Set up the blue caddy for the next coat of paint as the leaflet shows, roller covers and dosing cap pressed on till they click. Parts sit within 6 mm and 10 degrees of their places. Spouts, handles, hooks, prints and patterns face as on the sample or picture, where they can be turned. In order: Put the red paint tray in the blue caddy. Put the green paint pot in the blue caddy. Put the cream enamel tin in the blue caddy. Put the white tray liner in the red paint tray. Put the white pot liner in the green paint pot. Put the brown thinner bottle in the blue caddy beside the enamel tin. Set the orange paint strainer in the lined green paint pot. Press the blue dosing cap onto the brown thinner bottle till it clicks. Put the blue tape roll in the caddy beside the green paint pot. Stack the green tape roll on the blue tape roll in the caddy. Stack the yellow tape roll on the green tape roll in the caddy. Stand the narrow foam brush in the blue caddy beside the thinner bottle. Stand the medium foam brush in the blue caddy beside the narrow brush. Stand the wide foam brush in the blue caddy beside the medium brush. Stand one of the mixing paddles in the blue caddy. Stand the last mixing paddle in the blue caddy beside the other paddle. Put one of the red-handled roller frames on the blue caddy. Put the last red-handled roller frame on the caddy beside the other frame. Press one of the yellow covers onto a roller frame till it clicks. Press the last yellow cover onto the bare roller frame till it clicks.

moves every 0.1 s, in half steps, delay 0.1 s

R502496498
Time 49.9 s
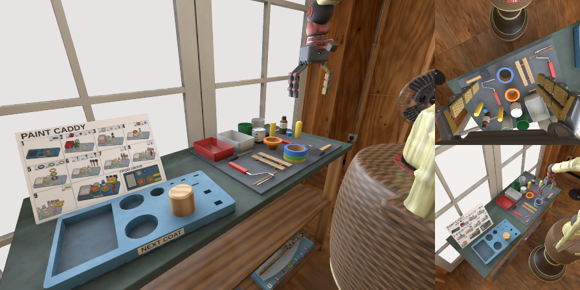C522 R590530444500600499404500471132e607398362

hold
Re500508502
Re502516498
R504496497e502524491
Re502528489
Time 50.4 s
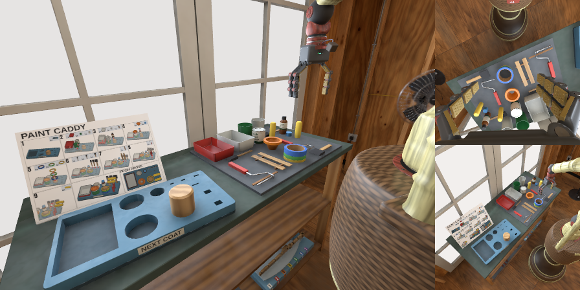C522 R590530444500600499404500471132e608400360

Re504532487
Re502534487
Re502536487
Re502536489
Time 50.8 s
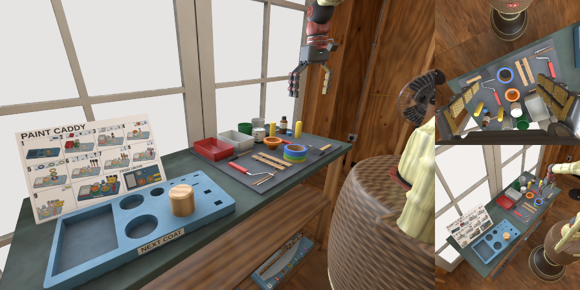C522 R590530444500600499404500471132e608407356

Re502534489
Re501530494
R502498498e502524498
Re500516502
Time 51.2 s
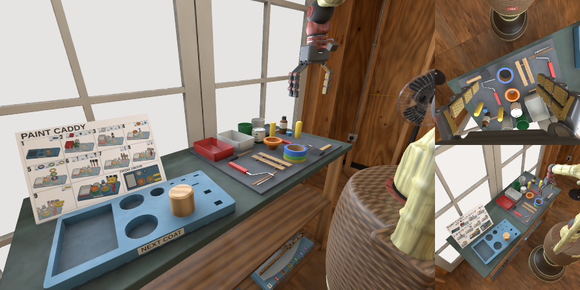C522 R590530444500600499404500471132e609411353

hold
hold
hold
hold
R493506504500498500460
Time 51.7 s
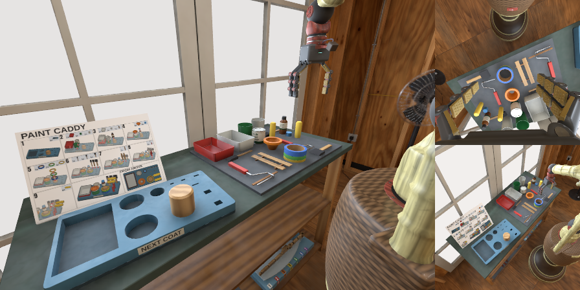C522 R590530444500600499404500471132e609413353

R476514513500496502460
R450530526500494502460
R430542537498492502500
R415552546500490502460
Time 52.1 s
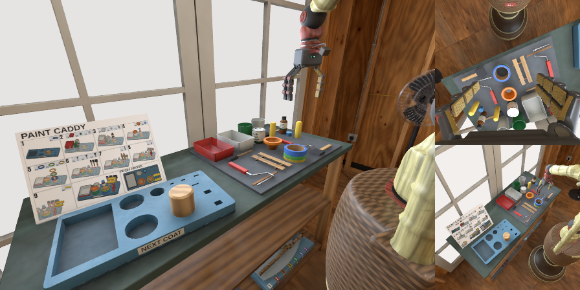C522 R581536448500600498405499468124e605416361

R410554549501488504460
R407554547501488504460
R409552547501488504460
R410554549501488504460
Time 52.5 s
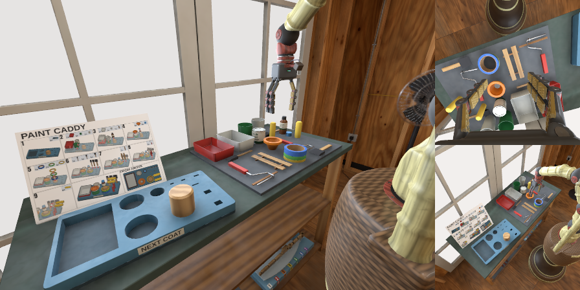C522 R563547459499600497408498460088e596423376

R410554549501488504460
R408554549501488504460
R408552549501488506460
R410552549501488506460
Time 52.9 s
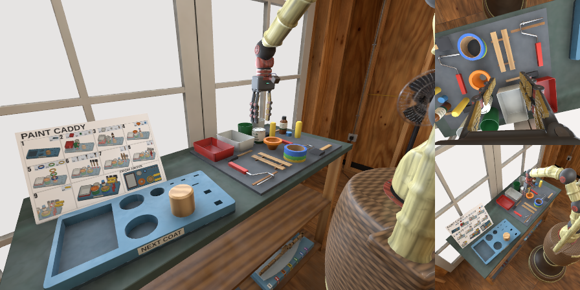C522 R544559469498600497412496453052e585434390

R410552549501488506466
R410554551501488504500
R408554549501488504500
R408554549501490504500
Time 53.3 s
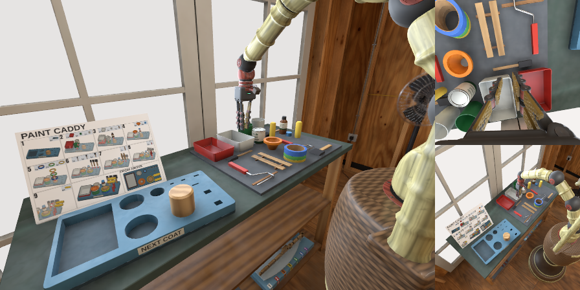C522 R526570479496600495416494446018e573448402

R410552549501490506500
R417548545503490505500
R428540539503490504500
R447528529503492504500
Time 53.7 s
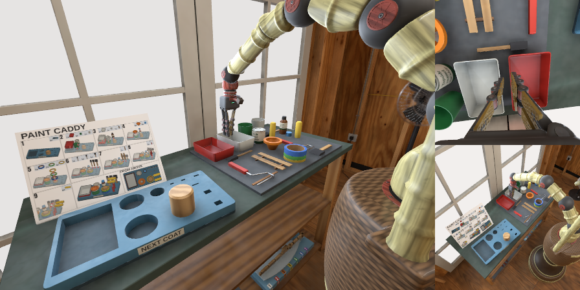C522 R510580487495600495420493441018e565461409

R465518519
R482508512501498504500
R493500505500498502500
hold
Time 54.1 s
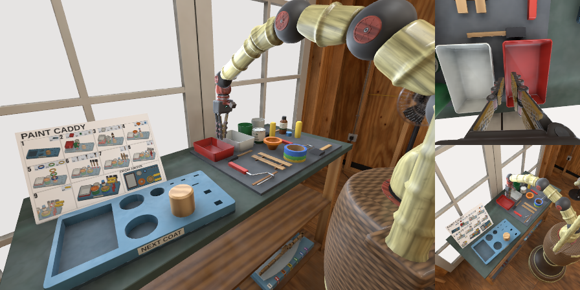C522 R503584492494600495422492438018e560471414

hold
R502496498
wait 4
R505492497
hold
hold
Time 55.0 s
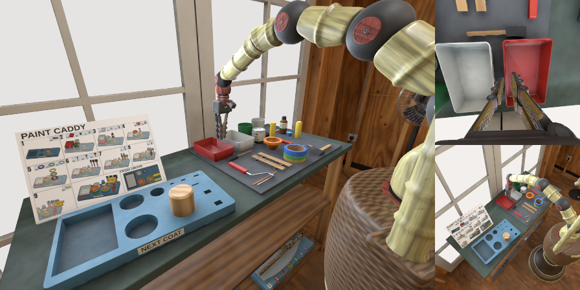C522 R503584491494600495422492438018e560471413

hold
hold
hold
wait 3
R504506501
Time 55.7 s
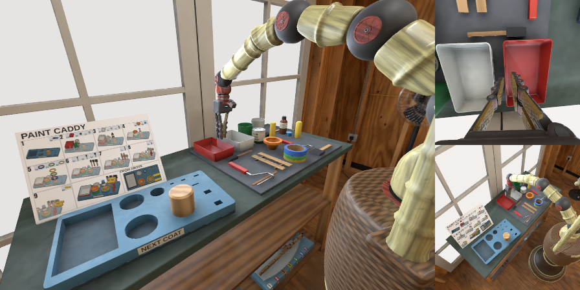C522 R503584491494600495422492438018e560471413

R505518503
R505534505
R503538504
R502534502
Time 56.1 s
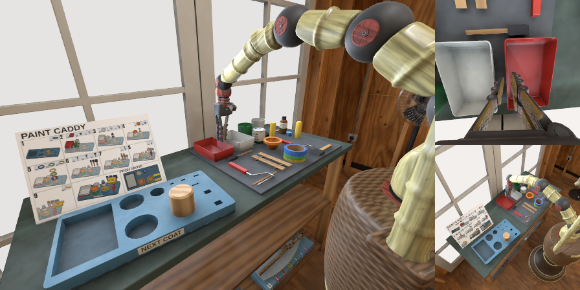C522 R504590493494600495422492438018e560475415

R502522500
R504508497
hold
hold
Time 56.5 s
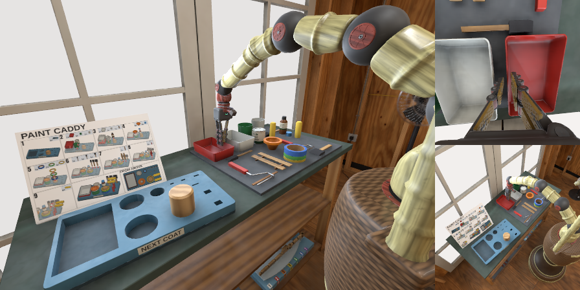C522 R504593493494600495422492438018e559477416

R502494498502500500482
R502496498
hold
hold
